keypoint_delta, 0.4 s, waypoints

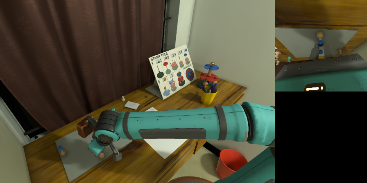R -186 554 383, -37 90 25, -56 0 -83, 17. Camera 617, -2 56 83, 100 4 0

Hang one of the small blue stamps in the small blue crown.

R510476511491501486510501514
